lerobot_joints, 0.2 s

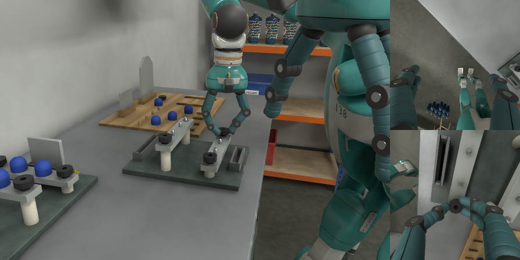R joints 118 69 -104 128 97 -66 104, 377 -166 915, 0 0 -100, 91 -42 0, 17, tips 0 -18 145, 12 16 146, -12 17 146. L joints 134 69 -106 92 -61 84 -47, 507 232 1075, 0 0 -100, 0 -100 0, 126, tips 0 75 145, 12 -74 147, -12 -74 147. Torso joints 449. Base. Camera 736 434 1180, -40 -84 -36, -91 42 2
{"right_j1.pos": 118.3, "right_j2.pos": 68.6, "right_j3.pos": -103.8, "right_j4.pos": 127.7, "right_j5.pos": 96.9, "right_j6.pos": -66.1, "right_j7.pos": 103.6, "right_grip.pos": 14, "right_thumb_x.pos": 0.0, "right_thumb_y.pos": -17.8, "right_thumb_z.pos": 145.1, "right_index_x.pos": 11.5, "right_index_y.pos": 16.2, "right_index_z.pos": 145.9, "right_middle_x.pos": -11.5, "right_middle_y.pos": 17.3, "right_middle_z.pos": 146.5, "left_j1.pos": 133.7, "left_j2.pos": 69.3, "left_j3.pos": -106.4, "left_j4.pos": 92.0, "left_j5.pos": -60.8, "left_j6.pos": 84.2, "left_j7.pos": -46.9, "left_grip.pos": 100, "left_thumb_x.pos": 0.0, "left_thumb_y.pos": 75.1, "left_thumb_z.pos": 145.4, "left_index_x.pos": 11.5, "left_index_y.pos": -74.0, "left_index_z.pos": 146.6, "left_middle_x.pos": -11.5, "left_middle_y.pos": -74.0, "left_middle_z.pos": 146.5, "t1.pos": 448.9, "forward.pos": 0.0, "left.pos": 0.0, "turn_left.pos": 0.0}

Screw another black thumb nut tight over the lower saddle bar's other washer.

{"right_j1.pos": 118.5, "right_j2.pos": 68.5, "right_j3.pos": -103.8, "right_j4.pos": 127.5, "right_j5.pos": 97.3, "right_j6.pos": -66.2, "right_j7.pos": 132.6, "right_grip.pos": 2, "right_thumb_x.pos": 0.0, "right_thumb_y.pos": 2.0, "right_thumb_z.pos": 136.4, "right_index_x.pos": 11.5, "right_index_y.pos": 1.0, "right_index_z.pos": 140.1, "right_middle_x.pos": -11.5, "right_middle_y.pos": 0.3, "right_middle_z.pos": 140.5, "left_j1.pos": 133.9, "left_j2.pos": 69.4, "left_j3.pos": -106.4, "left_j4.pos": 92.1, "left_j5.pos": -60.8, "left_j6.pos": 84.3, "left_j7.pos": -46.8, "left_grip.pos": 100, "left_thumb_x.pos": 0.0, "left_thumb_y.pos": 75.1, "left_thumb_z.pos": 145.4, "left_index_x.pos": 11.5, "left_index_y.pos": -74.0, "left_index_z.pos": 146.6, "left_middle_x.pos": -11.5, "left_middle_y.pos": -74.0, "left_middle_z.pos": 146.5, "t1.pos": 448.8, "forward.pos": 0.1, "left.pos": -0.1, "turn_left.pos": 0.0}
